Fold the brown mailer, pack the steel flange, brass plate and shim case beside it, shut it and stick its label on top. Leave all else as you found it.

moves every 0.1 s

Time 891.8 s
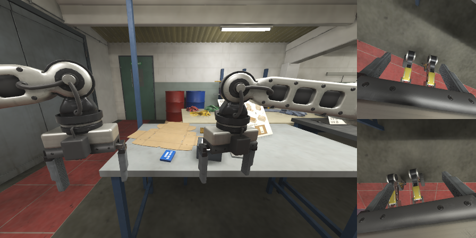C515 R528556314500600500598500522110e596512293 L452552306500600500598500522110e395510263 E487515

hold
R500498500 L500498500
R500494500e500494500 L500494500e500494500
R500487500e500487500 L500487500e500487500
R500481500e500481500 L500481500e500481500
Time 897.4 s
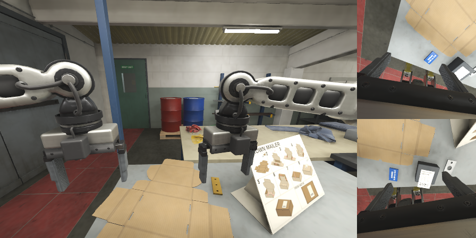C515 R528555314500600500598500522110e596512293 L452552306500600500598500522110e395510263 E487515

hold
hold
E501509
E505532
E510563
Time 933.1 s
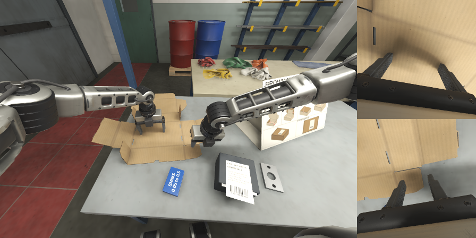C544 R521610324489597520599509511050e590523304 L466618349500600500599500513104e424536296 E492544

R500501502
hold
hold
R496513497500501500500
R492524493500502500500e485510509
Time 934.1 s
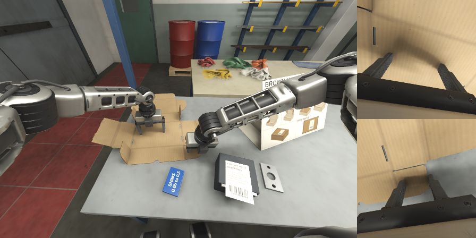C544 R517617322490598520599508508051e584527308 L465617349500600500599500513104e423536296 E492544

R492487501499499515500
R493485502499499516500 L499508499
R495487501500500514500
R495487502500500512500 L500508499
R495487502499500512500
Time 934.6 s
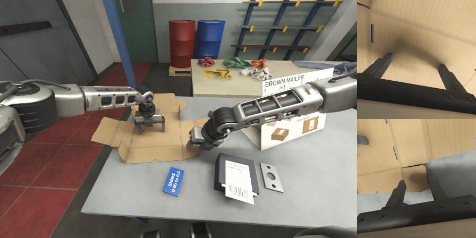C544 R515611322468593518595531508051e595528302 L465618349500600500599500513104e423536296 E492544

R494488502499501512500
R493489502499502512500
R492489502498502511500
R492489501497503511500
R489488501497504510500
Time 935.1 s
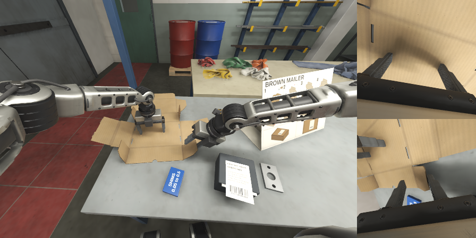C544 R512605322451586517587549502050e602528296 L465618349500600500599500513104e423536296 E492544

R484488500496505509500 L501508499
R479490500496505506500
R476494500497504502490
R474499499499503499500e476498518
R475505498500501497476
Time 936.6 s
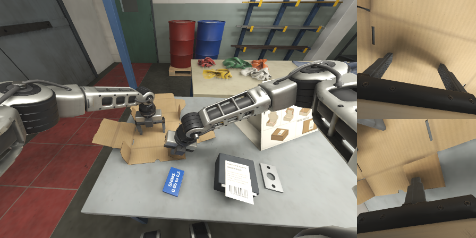C544 R492614318470594514595531500000e574533312 L465618349500600500599500513104e424537296 E492544

R501473500501493494500
R502471500500496495517e498476499
R502477501497511497500e497481499
R502484502494526498518e496487500
R504487502493533499500
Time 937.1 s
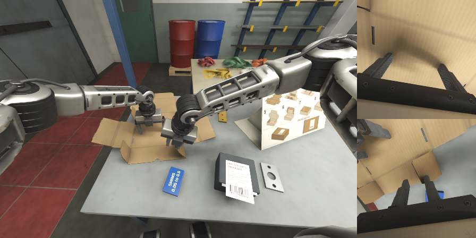C544 R493601318479597514595524481034e572522312 L466618349500600500599500513104e424536296 E492544

R506488502493534499517
R508489502493534499500
R509490503493534499516
R511492503493534499500
R512494503493534499517
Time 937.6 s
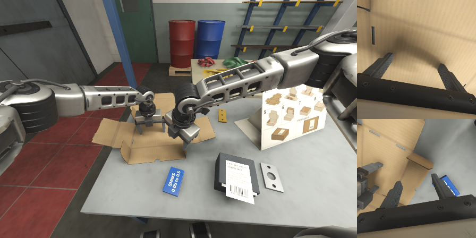C544 R498596319489599512565516426081e572520311 L466618349500600500599500513104e424536296 E492544

R513496503493534499500e504495498
R514498503493534498516e505494498
R515499503493534498500
R513500502493532499500
R508501502495520500500
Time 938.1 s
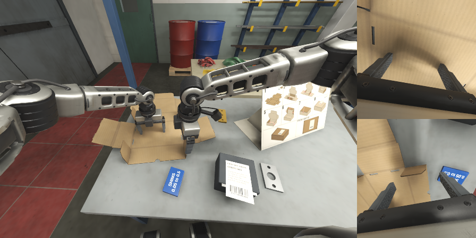C544 R505595320496600504511504401100e575518310 L466618349500600500599500513104e424536296 E492544

R503501501498507500500
hold
hold
R500520506498499499500
R500538510496498499500
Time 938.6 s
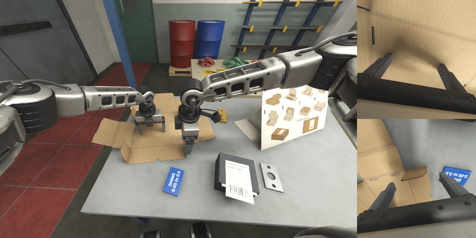C544 R506600321497600501509502400100e575520311 L466618349500600500599500513104e424536297 E492544

R500542510493498499500
R499534509492499500500
R499522509494500500500
R499510508497500500500
R499497510498500500500
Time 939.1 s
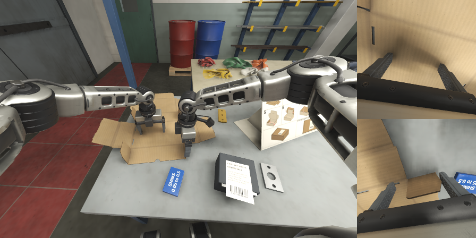C544 R505612325497600491511492401100e571531312 L466618349500600500599500513104e424536296 E492544

R499490512498500500500
R498485516
R498483519
R498482522503500500500
R497483524507500500500
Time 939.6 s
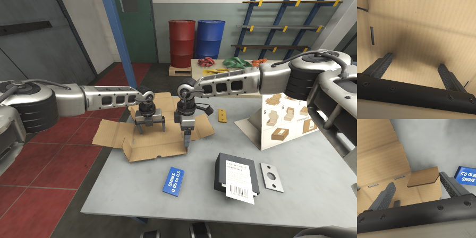C544 R505604333498600491511492401100e570528313 L465618349500600500599500513104e424536296 E492544

R497485526510500501500e497487500
R496487528511500502500
R497491530512501501500
R497496531511501501500
R498503529508500501500
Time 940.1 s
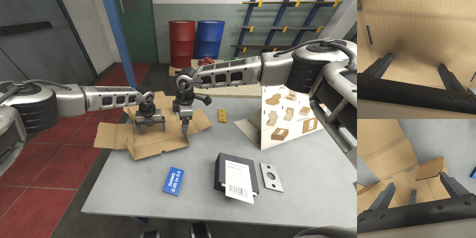C544 R503598346496600508511508401100e568523313 L466618349501600500599499513104e424537297 E492544

R499510528506500501500
R501501494499500500500 L500502503
hold
hold
R499500501502500500500 L500502501501500500500
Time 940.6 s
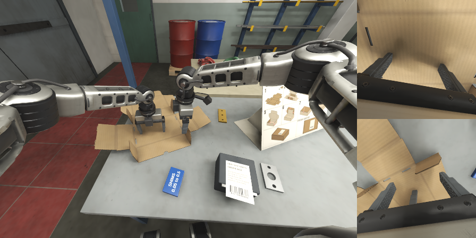C544 R503598345496600506511506401100e568524313 L465618349500600500599500513104e424536296 E492544

hold
hold
hold
hold
hold
R508504485499501500500 L500500501501500496500
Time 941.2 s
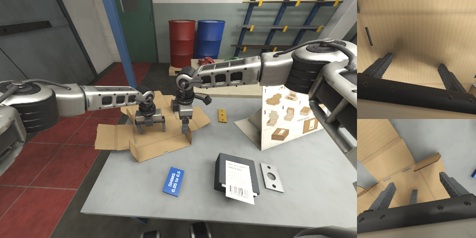C544 R503598345496600507511507401100e568524313 L465618349500600500599500513104e424536296 E492544

R514509472497501499500 L500500501501500492500
R513523476 L500500501501500493500
R506535487
R503529491
R503513489
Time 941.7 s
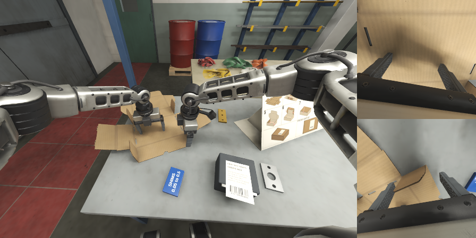C544 R507609335497600504510504401100e573528312 L465617349507600501599493513104e420536295 E492544

R502503485
R501502482e503497499
R499501479e503495499
R497501477e500496500 L500503500
R496501478
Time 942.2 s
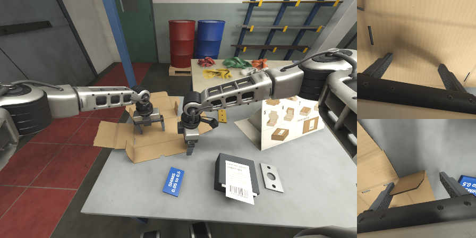C544 R508611325496600504510505401100e575527311 L465617349507600501599493513104e420537295 E492544

R496501480 L500502501
R496501481 L500496501
R496500483 L500490500
R497500490 L494492499500502504500
R498499497 L489500498500503509500
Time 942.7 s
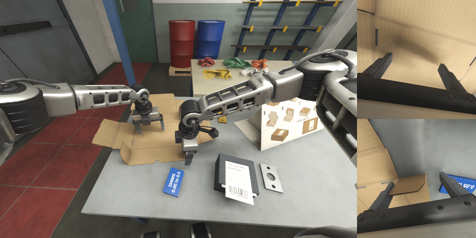C544 R506611316497600504510505401100e574528311 L464615349505600501599495512104e420535295 E492544

R499497506497500500500 L492506499500503508500
R498495511494500500500 L497507499
R498496509
L500502500
hold
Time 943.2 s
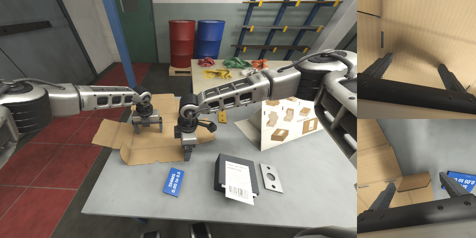C544 R505610319497600499510499400100e573528312 L462618348498600501600502510104e421535295 E492544

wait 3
R501500499 L501499500
L501499499
R501500499
hold
hold
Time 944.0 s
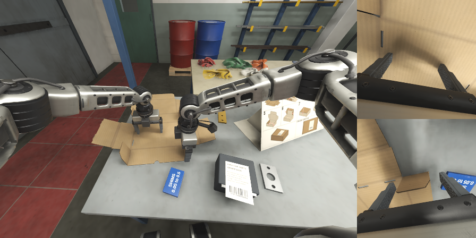C544 R505610319497600499510499401100e574528311 L462618348498600501600502510104e421535295 E492544

hold
R500502503497501500500 L500502500499500500500
R500503506495501500500 L501505499
R499504507495501500500 L501509499
R499504506 L500510500
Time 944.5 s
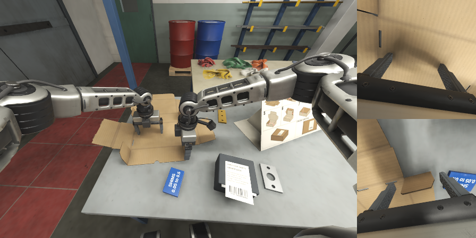C544 R505611321497600493509493401100e573529312 L463619348499600500600501509104e422536296 E492544

R499505507498500499500 L499511500499500500500
R499504509497500499500
R499498511497500500500
R499491514498500500500
R499486517
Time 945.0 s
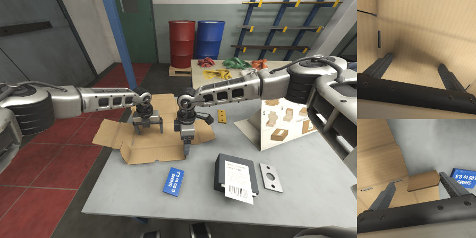C544 R505609326498599489509489401100e571530313 L463619349500600500600500509104e422537296 E492544

R498483519 L499510499
R498483522503500500500
R498485524506500500500
R498492518
R499498508
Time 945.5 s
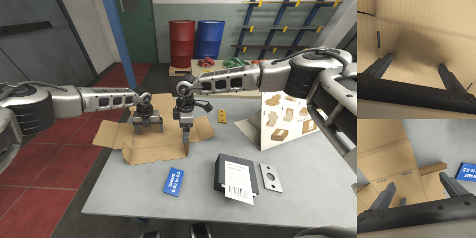C544 R504602335498600493509494401100e569527313 L463619349500600500600500510104e422537296 E492544

R500500502
hold
R500499499501500501500
R503493490501497501500
R506488481502495500500
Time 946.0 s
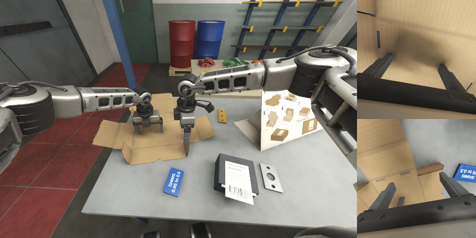C544 R505600332497600495511495401100e571526312 L463619349500600500600500510104e422537296 E492544

R508495474503496500500
R509510473503499500500e514495495
R506529486499500500500 L498512497499501502500
R501539501495500499500 L498514497
R498532510495500499500 L498515497498501503500
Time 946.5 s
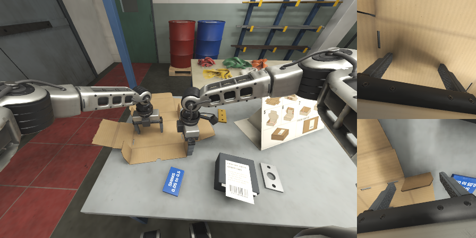C544 R507610325498600494514495401100e574527312 L463618349500600501600500510104e421536296 E492544

R498517512497500500500
R498501513497500500500
R498490514
R497483517499500500500
R498482519
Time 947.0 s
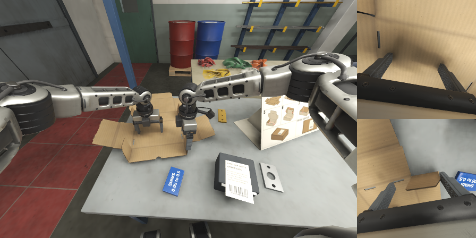C544 R506607331498599490514490401101e571529313 L463618349500600501600500510104e422537296 E492544

R499488516
R499496510
hold
hold
R499499510503500500500
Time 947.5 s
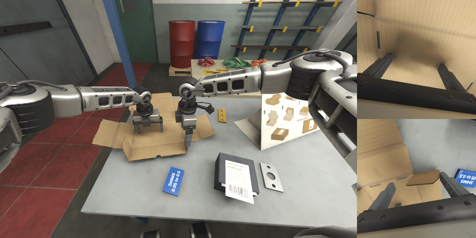C544 R506605333498599489514490401101e570528313 L463618349500600501600500510104e422537296 E492544

R499495515504499500500
R498493520505499501500
R498493523506500501500
R497493526509501501500
R497495527511501501500
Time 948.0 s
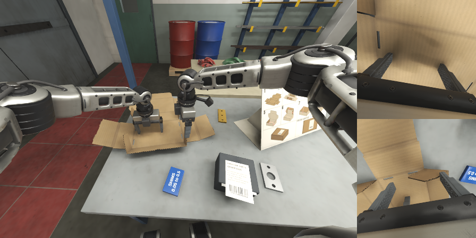C544 R505599342497600498514498401101e569526313 L463618349500600501600500510104e422537296 E492544

R496498528512500502500
R496501528511500502500
R496506527509500501500
R496510524
R497511520503500500500
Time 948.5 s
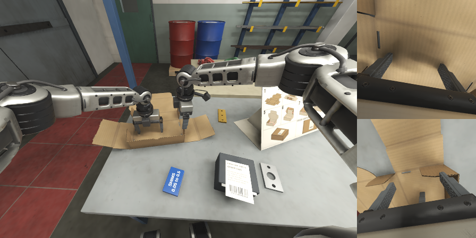C544 R503599353495599509515510402100e566526314 L463618349500600501600500510104e422537296 E492544

R498509515503500500504
R499492505
R499476500504501501500e505482498
R497477520505501501500
R493492543504500501503
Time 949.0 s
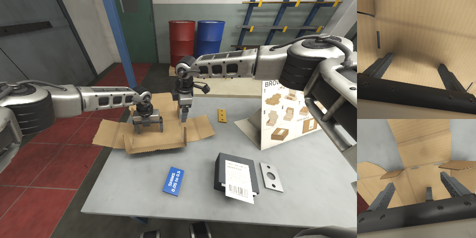C544 R502592360494599515514515402107e565522314 L463618349500600501600500510104e422537296 E492544

R491509554503500501500
R492520552504500500500
R494534540505500500500
R496542527505500501500
R498531515
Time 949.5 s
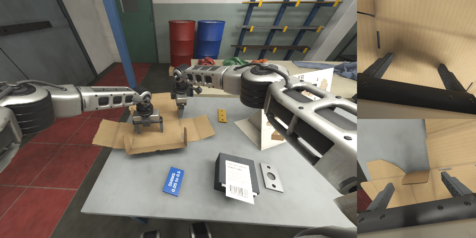C544 R499606380493598521514522403107e547535314 L463618349500600500600500510104e422537296 E492544

R499513506
hold
hold
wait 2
R500502502
R499503503
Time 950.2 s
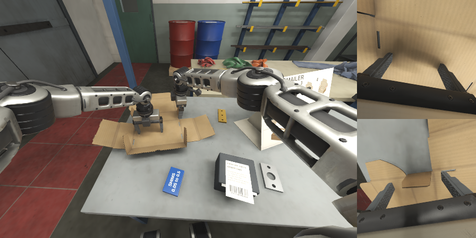C544 R498607381493597522514523404107e545537314 L463618349500600501600500510104e422537296 E492544

hold
hold
hold
R502513497496500499500
R503523493492500499500
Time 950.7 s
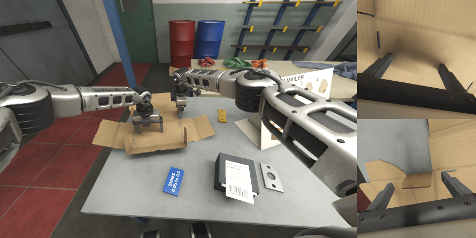C544 R498609381494598520514521403107e544539314 L463618349500600501600500510104e422537296 E492544

R502520491492500499500
R501507493495500499500
R501496492497500499500
R502489490
R503484487498500500500
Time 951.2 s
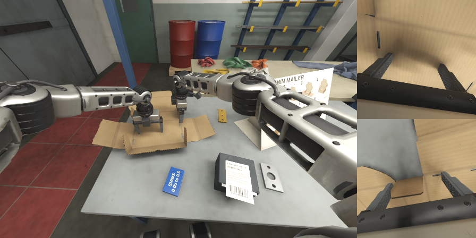C544 R499611376495599512514512402107e544539314 L463618349500600500600500510104e422537296 E492544

R503482484495500499500
R502482481491500499500
R502482479489499498500
R503484476486499498500
R503487474485500498500
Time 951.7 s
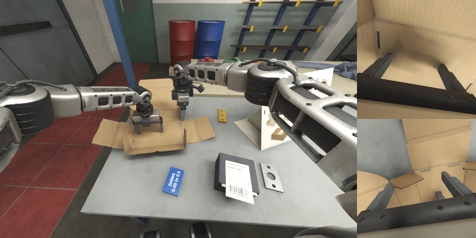C544 R501600367497600499515499401108e550533315 L463618349500600500600500509104e422537296 E492544

R503493472483500498500
R503497471483500497500
R504502471485499497500
R504507472486499498503
R504510475488500498500
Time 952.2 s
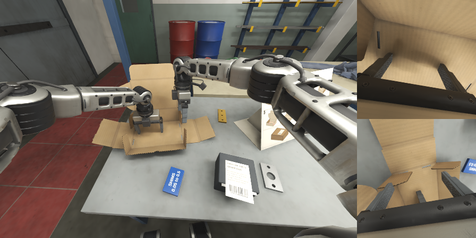C544 R503595354500597477514477404110e551532315 L463618349500600501600500509104e422537296 E492544

R503514477491500498500
R503518483499500499500
R502520490506500501500e520498500
R501517500505500501500e510499498
R500513509501500500483
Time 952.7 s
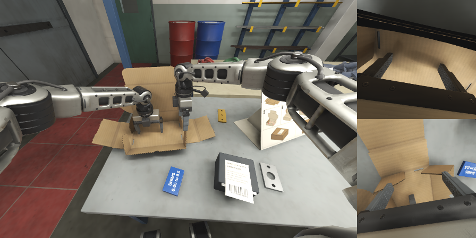C544 R503598347499598481514481403109e559530315 L463618349500600501600500509104e422537297 E492544

R498515515502500500500
R498517516505500500486
R499518515509500501500
R500518511512500502488
R501520510513500502500
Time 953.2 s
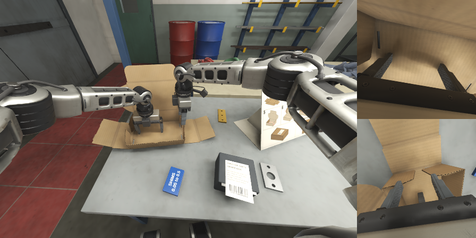C544 R502599354497600495514496401063e560529315 L463618349500600501600500509104e422537297 E492544

R500517508512500501475
R501517504507499500500
R500511503
hold
hold
hold
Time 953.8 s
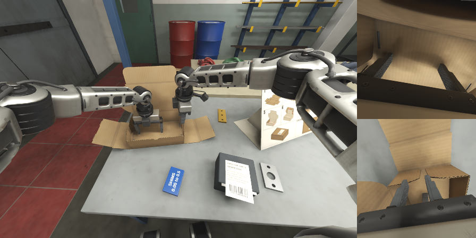C544 R502601355495600508515509401038e564528314 L463618349500600501600500509104e422537296 E492544

R501512502 L495500499499498501480
L491485500499496500460
L486465501500497500460
L481454499500499500482
L474454496501498498500
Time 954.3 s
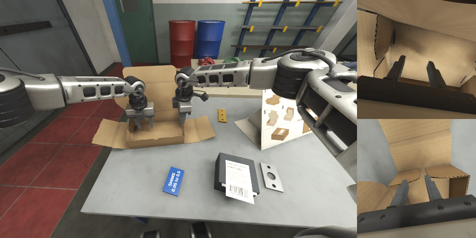C544 R502601355495600508515509401038e564528314 L457605348500600501599500512050e415529294 E492544

L467460493503495497500e463474480
L459470493504494496500e460480475
L452480494504494496496e460487471
L447489494504494496500
L446496495504494496500
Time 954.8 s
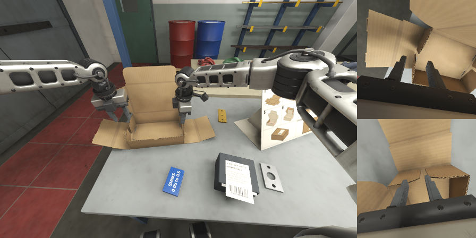C544 R502601355495600508515509401038e564528314 L435590344507599509597491522046e394520280 E492544

L445503496504494496500
L445509496504494497500
L446514496504494497500
L447519495504495496500
L450523495504494496500
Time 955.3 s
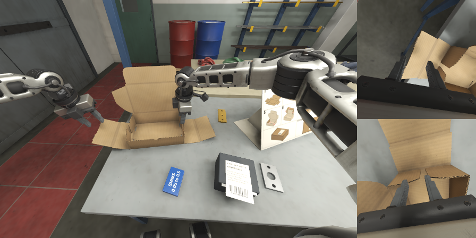C544 R502601355495600508515509401038e564528314 L406594341513598518593482531046e380526264 E492544

L455528495504494496500e488513480
L474530498503496497500e495509491
L492530500501499497500e499509500
L503529502500500497500e503513505
L506527503500500497500e503512504
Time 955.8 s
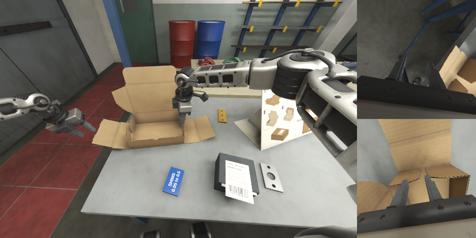C544 R502601355495600508515509401038e564528314 L394609339518596523590475535046e377532259 E492544

L521512504501501496500
L536495506501502496500
L544484508501502495500
L547481508501503494500
L545481508502505492500
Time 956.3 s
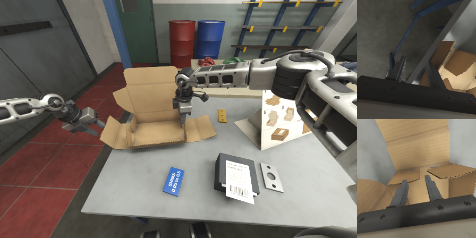C544 R502602355495600508515509401038e564528314 L411607342527593524589466532045e379532262 E492544

L542482507503508491500
L543485508505509490500e505499509
L543488508505509489500
R501510498 L541491507506508488500
L539495507506508488500
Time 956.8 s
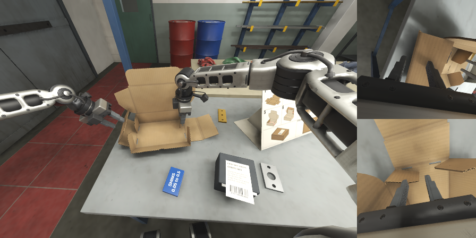C544 R502602355495600509515509402038e564528314 L432598345547584527584448516046e381533266 E492544

L536501506504505488500
L531506505502502490500
L520514504501499500500
L509521503501498511497
L501524503502497518500
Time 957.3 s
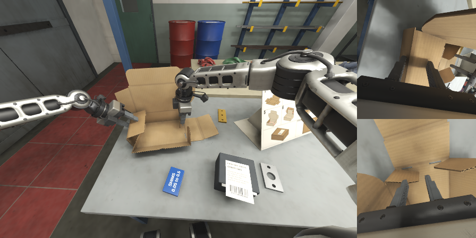C544 R502602356495599509515509402039e564529314 L446600348554579530580441510044e384536271 E492544

L497528503503496520497
L498527504503497521500e516483520
L498535504502497522496
L497540505501497523500
L492544503499497525494
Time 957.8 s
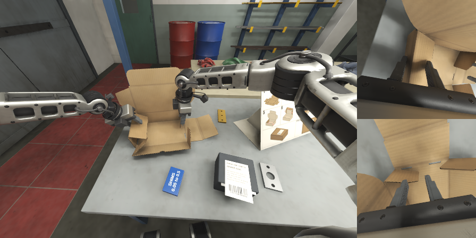C544 R502602356495599509515510402039e563529315 L448604351527587541594467509042e390528279 E492544

L487543501499497526500
R498503504499500500500 L499504504499500500500
hold
L499506503499500498495
L500507499499500504500
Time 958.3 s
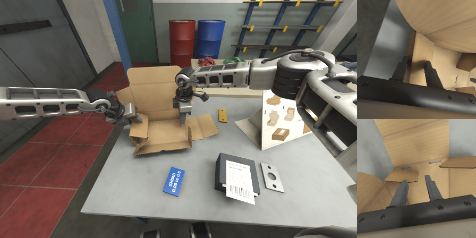C544 R502602356495599509514510402039e564528314 L449603351524587543595470509037e392526278 E492544

hold
hold
hold
hold
hold
hold
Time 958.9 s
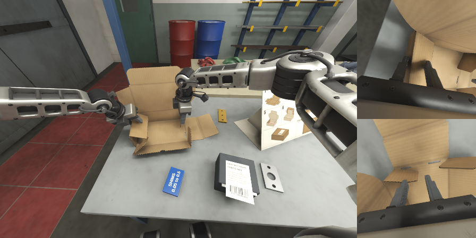C544 R502602356495599509514510402039e564528314 L448603351522588543595471509037e392526279 E492544

R504504500 L497500499498498495505
R508505501 L494494499497496488509
R512506501 L487487499499497486500
R514507502 L481486498500499488500
R510507502 L478489498501500492500
